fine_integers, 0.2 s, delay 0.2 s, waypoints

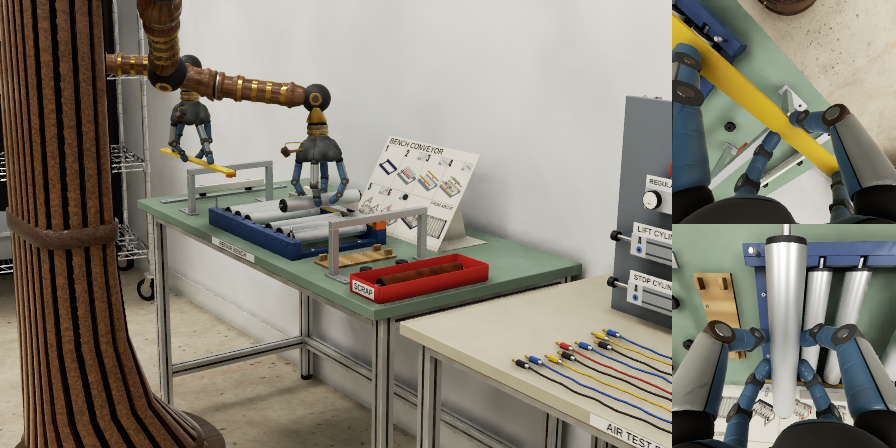R 586 -139 945, 0 -8 -100, 71 70 -5, 51, tips 0 -36 178, 35 4 177, 4 35 177, -33 -3 177. L 464 427 992, 0 0 -100, -100 1 0, 23, tips 0 23 178, 131 0 169, 1 -19 178, -130 -1 170. Base. Camera -933 -2466 1568, 54 80 -24, 83 -56 0
58608,-13897,94450,11948,28697,-1092,5105,0,-3580,17757,3518,371,17722,355,3485,17708,-3315,-348,17655,46357,42716,99227,-22143,22263,-17,2280,0,2299,17752,13146,-3,16908,51,-1941,17806,-13021,-52,16965,0,0,0

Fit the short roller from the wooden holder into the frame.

58073,-4490,94613,11997,28830,-800,3635,0,-2353,17218,1915,-1202,16924,-1047,1885,16910,-1914,991,16955,46347,42696,99244,-22184,22288,-23,842,0,-723,15721,12398,14,17372,-59,2178,14597,-12268,-40,17396,-46,-8,-4
